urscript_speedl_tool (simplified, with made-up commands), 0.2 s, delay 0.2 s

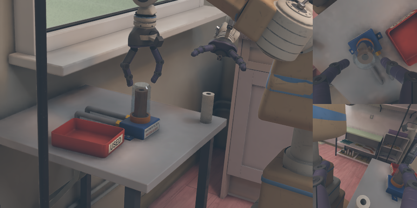R 204 390 1438, -21 11 -97, -96 -18 19, 126, tips 0 -74 146, 0 74 147. L -14 428 1336, 0 100 0, -84 1 -55, 59, tips 0 38 146, 0 -37 147. Base. Camera 585, 2 35 94, 100 -6 0

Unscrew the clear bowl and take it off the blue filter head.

right: speedl(in_tool([0.000, 0.000, 0.000, 0.00, 0.00, 0.00]), a=5)
right: rq_move(0)
right: set_thumb([0.000, 0.000, 0.000])
right: set_index([0.000, 0.000, 0.000])
left: speedl(in_tool([0.001, -0.001, 0.074, 0.00, 0.00, 0.00]), a=5)
left: rq_move(132)
left: set_thumb([0.000, 0.000, 0.000])
left: set_index([0.000, 0.000, 0.000])
set_base([0.000, 0.000, 0.00])
